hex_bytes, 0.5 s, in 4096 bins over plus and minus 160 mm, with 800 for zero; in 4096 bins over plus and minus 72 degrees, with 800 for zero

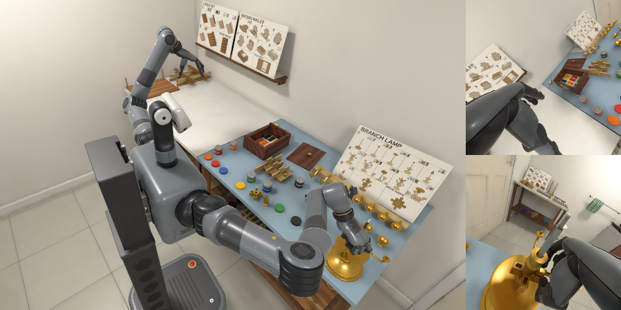R 460 808 510, 14 99 8, 51 0 -86, 7, tips 17 30 108, 25 63 109, 6 44 74, -13 40 66. L -187 542 1289, 1 100 0, -93 1 -36, 96, tips 17 13 122, 29 -106 123, 6 -107 125, -18 -107 121. Base. Camera 966, 3 63 77, 100 -5 0

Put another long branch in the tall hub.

78571157D7FA80B82AEEB800800800800800800800800800800800800800800800800800800000800800800800800800800800800800800800800800800
